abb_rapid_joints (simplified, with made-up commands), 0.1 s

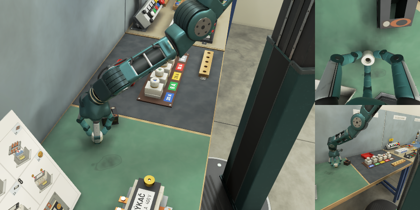R joints -16 32 33 -42 -43 -108, 556 88 34, 0 0 -100, -87 48 0, 34, tips 0 -25 153, 22 13 153, -22 13 153. Torso joints 827. Base. Camera 547 826 749, -19 -76 -62, -98 18 8
MoveAbsJ [-16.5,31.7,33.2,-42.4,-42.8,-108.2], v10, fine, tool0;
g_MoveTo 33.7;
Set_thumb [0.0,-24.7,152.6];
Set_index [22.0,12.7,152.7];
Set_middle [-22.0,12.7,152.9];
Set_torso [826.6];
Set_base [0.0,0.0,0.0];

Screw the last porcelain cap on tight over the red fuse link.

MoveAbsJ [-16.5,31.6,33.3,-42.4,-42.8,-108.2], v10, fine, tool0;
g_MoveTo 16.1;
Set_thumb [0.0,-15.7,147.6];
Set_index [8.0,4.7,145.6];
Set_middle [-8.0,4.7,146.0];
Set_base [-0.1,0.0,0.0];
